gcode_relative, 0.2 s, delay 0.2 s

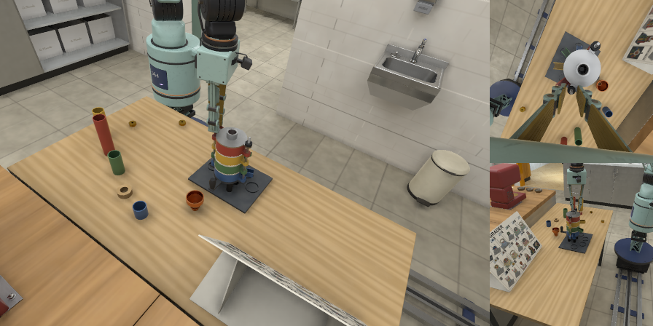R 557 706 257, 0 0 -100, 94 34 0, 30. Base. Camera 1126 1112 774, -64 -32 -70, -54 83 11

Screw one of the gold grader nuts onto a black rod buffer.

G91 G1 X0.5 Y-4.0 Z27.7 A0.0 B0.0 C0.5 S29.9
